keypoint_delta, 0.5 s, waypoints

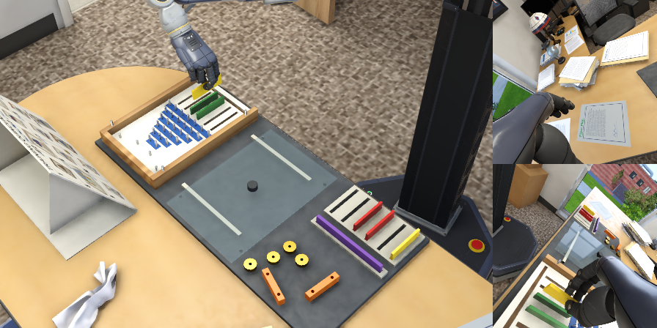R -141 1069 1191, 3 100 -3, 68 -4 -74, 1, tips 15 39 124, 24 55 125, 6 55 125, -10 42 56, -22 41 51. L 496 776 639, 0 100 0, 58 0 82, 96, tips 15 12 123, 21 -106 124, 4 -106 125, -13 -107 122, -28 -104 102. Base. Camera 1189, -3 76 65, 100 4 0

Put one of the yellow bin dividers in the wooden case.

R468521531501499498495500505t502513495i499494498m500492496r500500501l501499501 L500500500500500500500500500 B500500500
